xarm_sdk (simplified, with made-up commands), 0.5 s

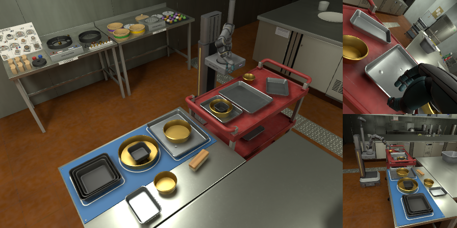R 442 -352 1000, 0 0 -100, 100 0 0, 24, tips 13 21 104, 17 58 106, 3 58 105. Base. Camera 1522 -1616 1990, -63 41 -66, 58 81 -5
arm.set_servo_cartesian([442.1, -351.9, 999.7, -179.9, 0.0, 90.1])
arm.set_gripper_position(257)
arm.move_thumb(12.8, 20.5, 104.2)
arm.move_index(17.5, 57.5, 105.6)
arm.move_middle(3.3, 57.5, 105.1)
base.move(0.0, 0.0, 0.0)

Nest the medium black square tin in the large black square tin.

arm.set_servo_cartesian([442.1, -351.9, 999.8, -179.9, 0.0, 90.1])
arm.set_gripper_position(259)
arm.move_thumb(12.7, 20.4, 104.4)
arm.move_index(17.4, 57.5, 105.6)
arm.move_middle(3.3, 57.4, 105.2)
base.move(-7.0, 115.9, 0.0)
